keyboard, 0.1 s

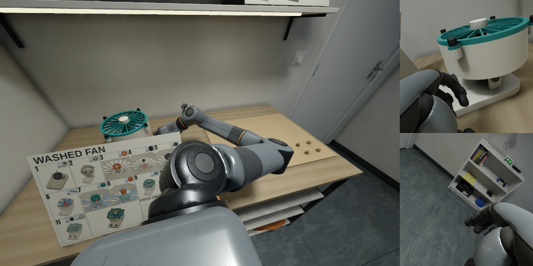R 438 279 -252, 0 100 0, 97 0 25, 96, tips 17 -13 122, 29 106 123, 6 107 125, -18 107 121. L -186 467 529, -33 89 30, 85 15 50, 19, tips 17 -22 108, 26 -70 109, 6 -44 74, -13 -40 66. Base. Head 76 40. Camera 546, 0 64 77, 100 0 0

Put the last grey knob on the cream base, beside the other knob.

L> d21 r2 w14 i1 e7
